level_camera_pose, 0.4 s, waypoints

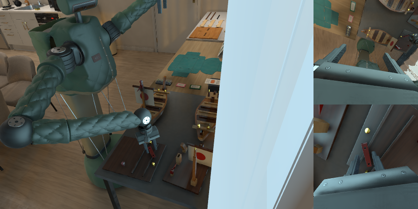R -95 850 782, 12 99 -8, -93 9 -35, 36. L 12 284 1344, 0 100 0, -27 0 -96, 110. Camera 907, -5 58 81, 100 8 0
R476713445512599492407509465036 L503571586500600500473500404110

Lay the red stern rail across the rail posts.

R477713446512599492407508464036 L503571586500600500472500404110
